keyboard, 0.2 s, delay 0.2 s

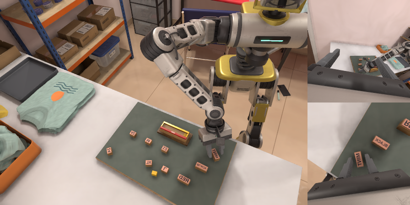R 178 776 349, 9 93 -34, -97 0 -25, 37. L 458 392 365, -80 24 -55, -58 -13 80, 110. Base. Camera 831, -7 78 62, 100 8 0

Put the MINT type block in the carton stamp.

R> f1
